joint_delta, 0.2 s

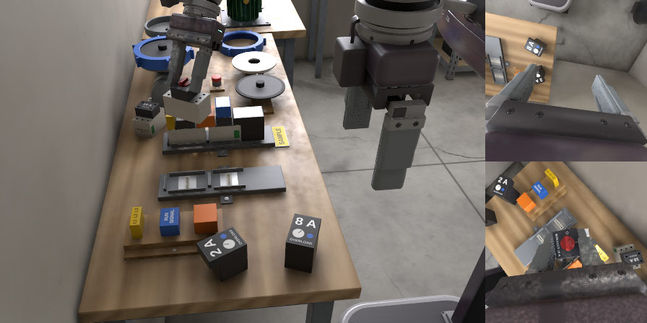R joints 15 51 25 70 -120 -40 -124, 578 -200 188, 30 50 -81, 85 -52 0, 39. L joints 2 9 20 120 0 31 -2, 364 197 314, 0 0 -100, 0 100 0, 94. Torso joints 868. Base. Camera 522 557 590, -5 -78 -62, -100 8 -3

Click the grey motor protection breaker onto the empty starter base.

R479535470465435448505461 L500500500500500500499500 B500500500
